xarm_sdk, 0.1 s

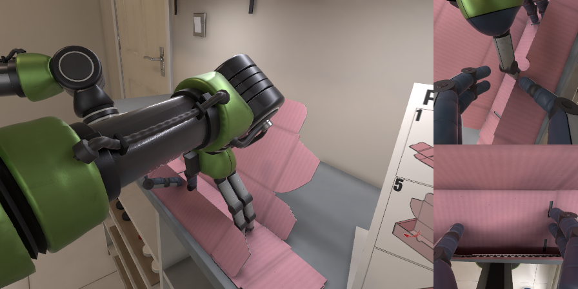R 506 -50 18, 16 0 -99, 13 -99 2, 119, tips 0 -69 145, 12 67 147, -12 68 147. L 479 34 69, 76 -42 -50, -64 -33 -69, 39, tips 0 27 145, 12 -29 147, -12 -29 147. Base. Camera 277 -332 313, 56 71 -42, 80 -60 5
right.set_servo_cartesian([506.4, -50.2, 18.5, 178.7, -9.2, 7.5])
right.set_gripper_position(803)
right.move_thumb(0.0, -68.7, 145.2)
right.move_index(11.5, 67.2, 146.7)
right.move_middle(-11.5, 67.9, 146.6)
left.set_servo_cartesian([479.2, 34.0, 68.9, -126.1, -31.3, -98.2])
left.set_gripper_position(263)
left.move_thumb(0.0, 27.2, 145.3)
left.move_index(11.5, -28.9, 146.8)
left.move_middle(-11.5, -28.9, 146.8)
base.move(0.0, 0.0, 0.0)

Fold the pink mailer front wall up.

right.set_servo_cartesian([504.8, -51.7, 9.8, 176.6, -8.8, 7.9])
right.set_gripper_position(705)
right.move_thumb(0.0, -64.4, 147.4)
right.move_index(11.5, 67.5, 146.6)
right.move_middle(-11.5, 66.3, 147.2)
left.set_servo_cartesian([471.0, 34.1, 71.7, -123.9, -30.5, -98.3])
left.set_gripper_position(297)
left.move_thumb(0.0, 31.6, 146.1)
left.move_index(11.5, -29.0, 146.4)
left.move_middle(-11.5, -28.6, 146.4)
